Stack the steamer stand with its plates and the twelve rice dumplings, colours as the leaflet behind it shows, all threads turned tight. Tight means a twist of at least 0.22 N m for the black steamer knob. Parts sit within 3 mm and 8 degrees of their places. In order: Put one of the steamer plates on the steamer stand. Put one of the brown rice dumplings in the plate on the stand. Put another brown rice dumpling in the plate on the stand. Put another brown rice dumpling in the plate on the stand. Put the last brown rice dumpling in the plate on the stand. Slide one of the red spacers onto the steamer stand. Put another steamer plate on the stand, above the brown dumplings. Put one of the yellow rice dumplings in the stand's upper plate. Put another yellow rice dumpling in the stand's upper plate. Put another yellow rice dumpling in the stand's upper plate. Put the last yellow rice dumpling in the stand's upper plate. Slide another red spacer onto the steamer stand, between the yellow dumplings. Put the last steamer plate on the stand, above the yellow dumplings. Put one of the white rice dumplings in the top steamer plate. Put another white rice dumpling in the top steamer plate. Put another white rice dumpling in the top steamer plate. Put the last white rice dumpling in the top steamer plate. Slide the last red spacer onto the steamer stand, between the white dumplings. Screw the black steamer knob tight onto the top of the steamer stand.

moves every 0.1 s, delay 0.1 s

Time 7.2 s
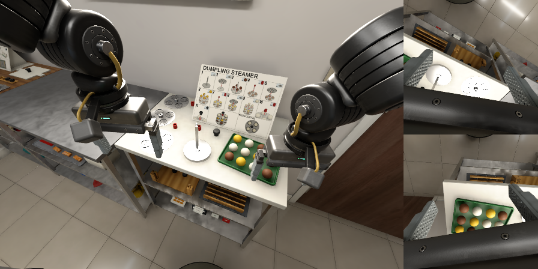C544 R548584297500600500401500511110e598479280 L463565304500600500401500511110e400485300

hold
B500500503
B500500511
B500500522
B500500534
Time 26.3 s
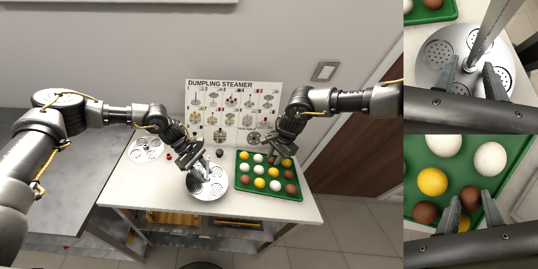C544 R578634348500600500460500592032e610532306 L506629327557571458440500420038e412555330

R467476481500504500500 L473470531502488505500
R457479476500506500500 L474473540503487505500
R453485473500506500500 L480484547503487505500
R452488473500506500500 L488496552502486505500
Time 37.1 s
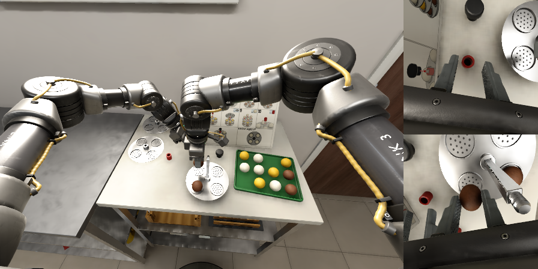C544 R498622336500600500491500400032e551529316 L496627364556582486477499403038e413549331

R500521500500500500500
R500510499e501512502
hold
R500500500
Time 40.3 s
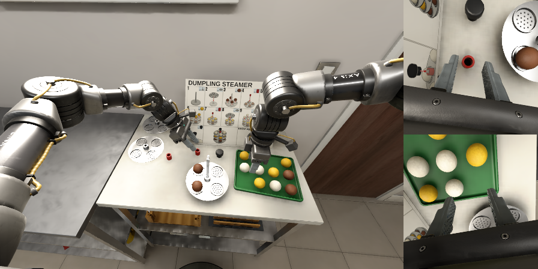C544 R550616329500600500482500402050e602524308 L496627364556582486477499403038e413549331

R557506480500503500500
R554509480
R550515481499502499500e540510472
R543520484499502499500e534511475
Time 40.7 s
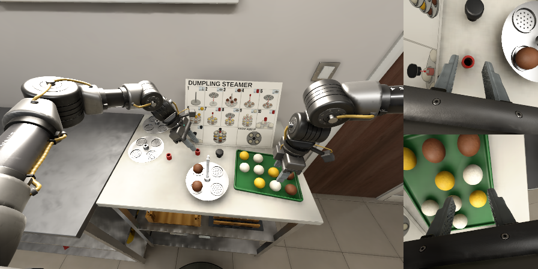C544 R571618321499600501479500402050e623526296 L496627364556582486477499403038e413549331

R529522490
R516520495500501500500
R506513498
hold
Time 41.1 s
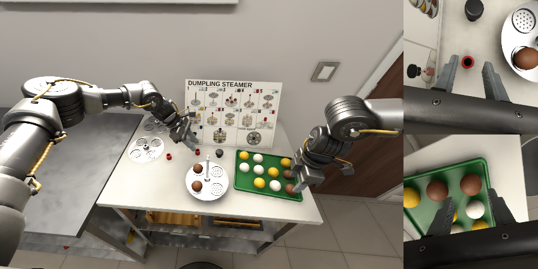C544 R584627316499600500477500403050e632532289 L496627364556582486477500403038e413549331

hold
R500500500
R500500500
R500505500
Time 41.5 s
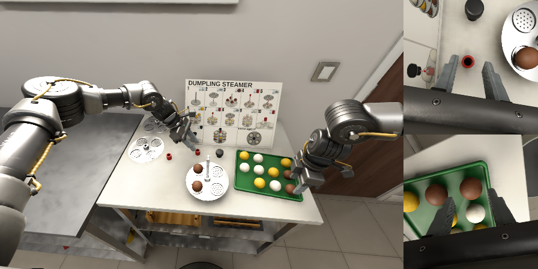C544 R585628316500600500477500403050e633533289 L496627364556582486477499403038e413549331

R501514499
R501521498
R501521499
R500515500
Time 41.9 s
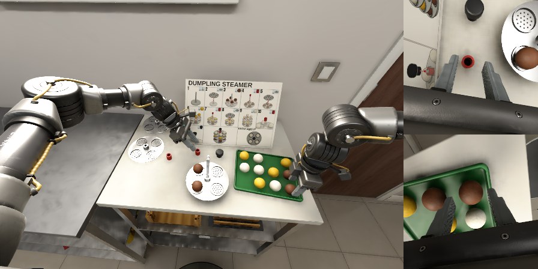C544 R585633316500600500477500403050e633536290 L496627364556582486477499403038e413549331

hold
hold
hold
R500500499500500500481
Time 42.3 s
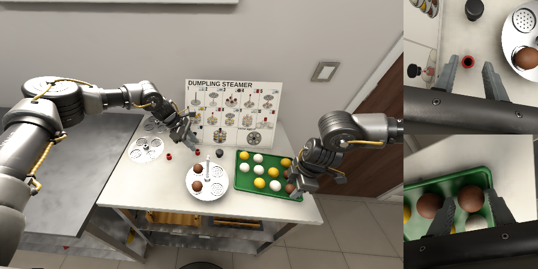C544 R585636316500600500477500403050e632539291 L496627364556582486477499403038e413549331

hold
hold
hold
hold
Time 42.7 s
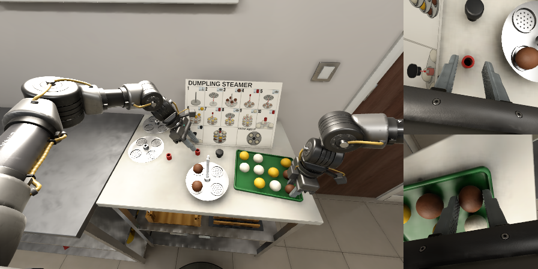C544 R585637315500600500477500403035e632539291 L496627364556582486477499403038e413549331

hold
R499493500
R498482500
R490471500
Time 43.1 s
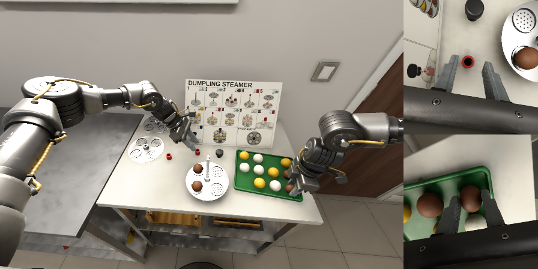C544 R585635315500600500477500403033e632538290 L496627363556582486477499403038e413549331

R478467500e484475509
R462468500
R451475500500500499500
R444482499
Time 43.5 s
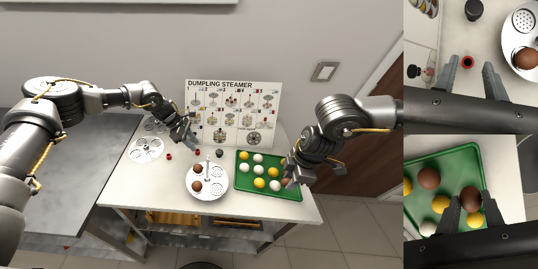C544 R575623316500600500477500403033e627530294 L496627364555582486477500403038e413549331

R441488499
R440492499e447490528
R439494500e444492526
R439497500e443496523
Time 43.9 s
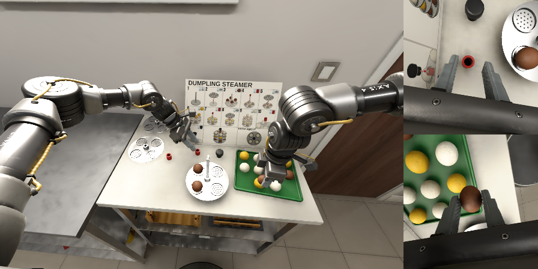C544 R552618316501600500477500403033e609525305 L496627363555582486477499403038e413549331

R439500499e443501520 L500500500
R441506499e444507517
R443512499e444511514
R451520499e451516511
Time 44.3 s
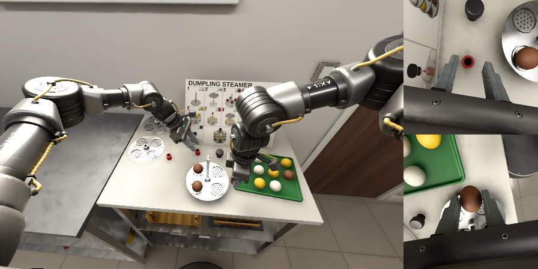C544 R528619316501600500477500403033e586525314 L496627364556582486477499403038e414549331

R465526500
R480527500
R492523500
R498515500
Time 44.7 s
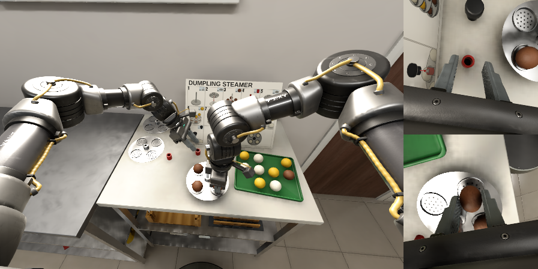C544 R515629316501600500477500403033e570532318 L496627364556582486477499403038e414549331

hold
hold
hold
R500500500500500500517
